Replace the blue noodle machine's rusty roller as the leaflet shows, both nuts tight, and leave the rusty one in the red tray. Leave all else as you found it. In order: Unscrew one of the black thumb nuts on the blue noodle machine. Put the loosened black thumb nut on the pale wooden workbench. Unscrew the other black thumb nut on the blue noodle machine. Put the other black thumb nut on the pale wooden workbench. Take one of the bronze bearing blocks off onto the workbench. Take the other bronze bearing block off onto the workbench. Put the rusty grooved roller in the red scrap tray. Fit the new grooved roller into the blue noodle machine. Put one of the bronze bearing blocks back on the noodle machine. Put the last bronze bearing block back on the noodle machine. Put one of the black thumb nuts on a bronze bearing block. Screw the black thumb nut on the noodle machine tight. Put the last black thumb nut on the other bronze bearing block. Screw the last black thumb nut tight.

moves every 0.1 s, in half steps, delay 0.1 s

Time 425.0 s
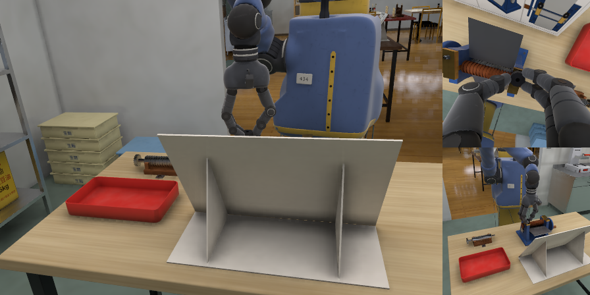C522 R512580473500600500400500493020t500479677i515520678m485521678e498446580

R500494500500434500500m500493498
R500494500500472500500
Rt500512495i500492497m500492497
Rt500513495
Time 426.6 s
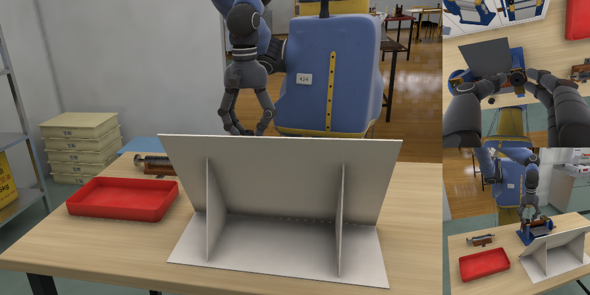C522 R512579472500600500411500545036t500470677i515528678m485528678e481457577

R502498501502600501500
R502498501500600500500
R502498501500598500500e473532487
R499498502501598498500
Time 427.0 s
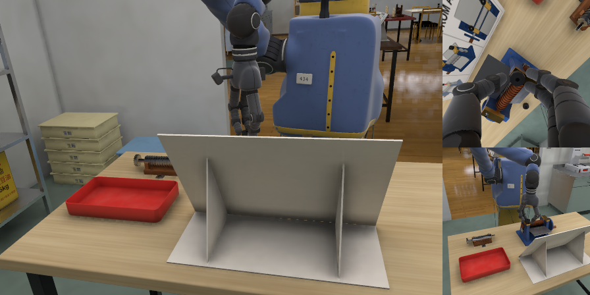C522 R512579472500600500478500598036t500470677i515528678m485528678e474463575

R502498501500596500500
R502498501502596501500e481528486
R502498501502596501500
R501498503500596500500e479528487
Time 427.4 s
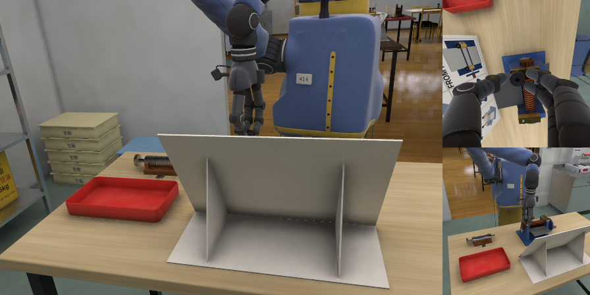C522 R511579472500600500542500591036t500470677i515528678m485528678e468470573

R501498503500596500500
R501498503500596500500e483528488
R503498503500596500500
R503498503501596498500e483528488
